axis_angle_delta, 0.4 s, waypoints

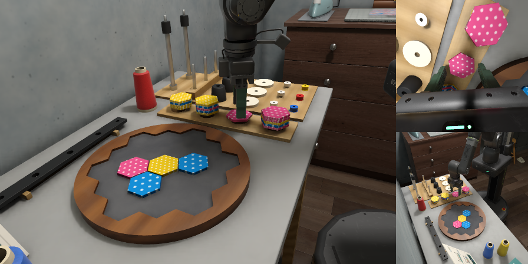R 540 9 48, 0 0 -100, -8 100 0, 64. Camera 556 608 334, 12 -85 -51, -99 -10 -7

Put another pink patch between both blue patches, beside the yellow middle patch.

position: 0.0 0.0 -1.2; rotation: 0.09 -0.12 0.99 0.1; gripper: 5.9
